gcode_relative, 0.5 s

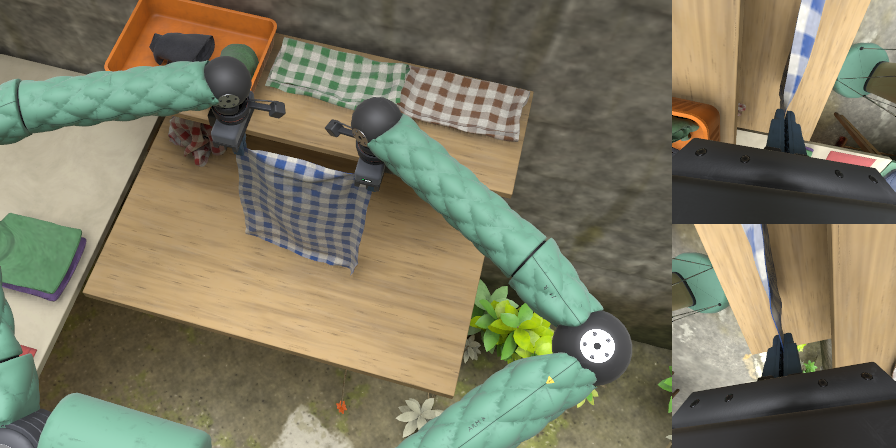R 739 -177 410, 2 -1 -100, 100 1 2, 2. L 738 94 422, 1 0 -100, -100 -1 -1, 2. Base. Camera -19 -317 1705, 45 13 -89, 28 -96 1

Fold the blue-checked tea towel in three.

T1 G91 G1 X50.1 Y0.4 Z37.3 A0.2 B1.1 C0.0 S5.3
T2 G91 G1 X49.7 Y0.3 Z37.9 A0.0 B1.4 C-0.1 S0.8
